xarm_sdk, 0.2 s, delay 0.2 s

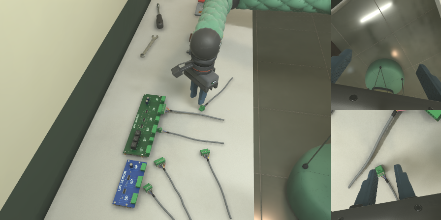R 697 -422 855, 5 -2 -100, 3 -100 2, 29. L 733 154 993, 0 0 -100, 0 -100 0, 110. Camera 1154 99 1532, -36 -58 -73, -83 56 -2
right.set_servo_cartesian([697.0, -422.4, 854.7, 178.8, -2.6, 1.7])
right.set_gripper_position(223)
left.set_servo_cartesian([733.0, 153.9, 993.5, -179.9, 0.1, 0.0])
left.set_gripper_position(850)

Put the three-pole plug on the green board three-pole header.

right.set_servo_cartesian([670.4, -413.7, 852.9, 180.1, -0.4, 16.1])
right.set_gripper_position(227)
left.set_servo_cartesian([732.8, 154.5, 993.2, -179.8, 0.2, 0.0])
